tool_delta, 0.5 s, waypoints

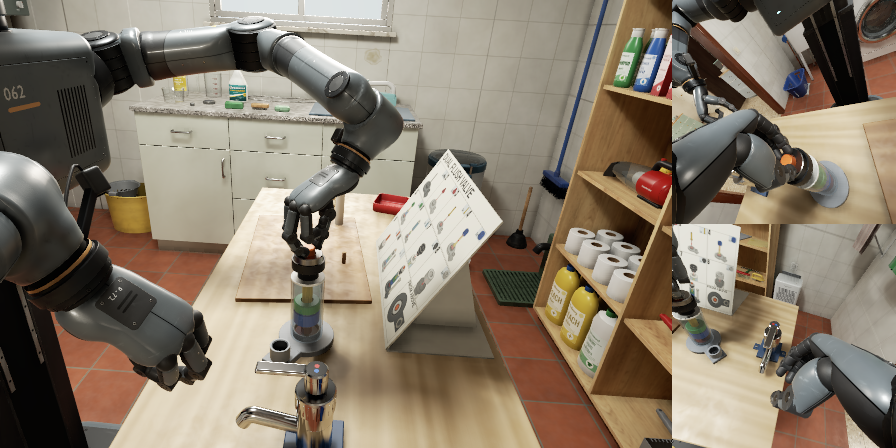R -164 330 356, -13 92 37, 96 21 -19, 22, tips 17 28 124, 25 66 125, 6 66 125, -13 40 67. L -27 325 620, 1 100 -1, 82 0 57, 13, tips 17 -31 123, 25 -61 125, 6 -61 124, -13 -40 66. Base. Camera 520, 2 42 91, 100 -5 0

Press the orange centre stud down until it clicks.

R500500500500500500501t500500500i500501500m500500500r500500500 L500501497501500500487t503477491i499513495m500510496r500500495 B500500500
